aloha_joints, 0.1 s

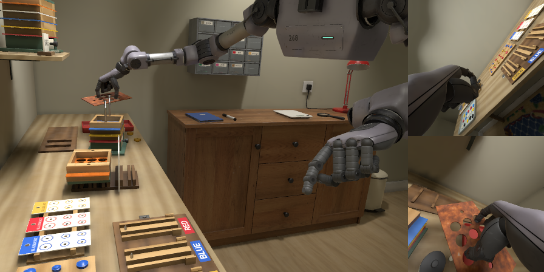R joints 1 64 69 47 -47 29, 432 -775 169, 3 -3 -100, 77 -64 4, 32, tips 14 13 124, 23 77 125, 5 44 63, -12 42 56, -28 39 52. L joints -15 27 124 2 -48 3, 472 388 185, 43 30 -85, -90 25 -36, 0, tips 32 -78 94, 26 -110 121, 5 -40 64, -11 -38 59, -27 -36 54. Torso joints 579. Base. Camera 926 629 396, -58 -78 -26, -81 58 5
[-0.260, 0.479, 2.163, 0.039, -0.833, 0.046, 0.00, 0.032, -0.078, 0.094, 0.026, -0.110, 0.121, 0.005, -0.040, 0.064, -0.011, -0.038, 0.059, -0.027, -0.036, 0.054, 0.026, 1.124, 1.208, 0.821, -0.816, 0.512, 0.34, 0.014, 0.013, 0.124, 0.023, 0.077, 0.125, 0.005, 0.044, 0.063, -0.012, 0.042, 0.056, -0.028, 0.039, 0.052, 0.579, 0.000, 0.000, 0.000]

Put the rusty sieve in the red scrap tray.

[-0.259, 0.475, 2.163, 0.038, -0.833, 0.043, 0.00, 0.032, -0.078, 0.094, 0.027, -0.110, 0.121, 0.005, -0.040, 0.065, -0.011, -0.038, 0.059, -0.027, -0.036, 0.054, -0.033, 1.085, 1.153, 0.691, -0.773, 0.689, 0.18, 0.016, 0.030, 0.122, 0.022, 0.062, 0.122, 0.005, 0.044, 0.063, -0.012, 0.042, 0.056, -0.027, 0.039, 0.052, 0.579, 0.000, 0.000, 0.000]
